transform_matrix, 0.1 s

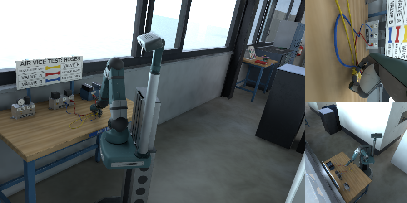R 130 -476 9, -40 -50 -76, 78 -63 0, 3, tips 18 33 106, 19 59 108, 6 44 65. Base. Camera 319 1305 861, -30 -88 -36, -95 27 15
matrix: 0.480 0.779 -0.404 0.130 0.595 -0.627 -0.502 -0.476 -0.644 0.000 -0.765 0.009; gripper: 0.003; thumb: 0.018 0.033 0.106; index: 0.019 0.059 0.108; middle: 0.006 0.044 0.065
base: 0.000 0.000 0.000

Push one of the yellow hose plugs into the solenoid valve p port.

matrix: 0.456 0.792 -0.406 0.134 0.608 -0.610 -0.508 -0.476 -0.651 -0.015 -0.759 0.031; gripper: 0.000; thumb: 0.019 0.042 0.102; index: 0.020 0.049 0.103; middle: 0.006 0.045 0.063
base: 0.000 0.000 0.001
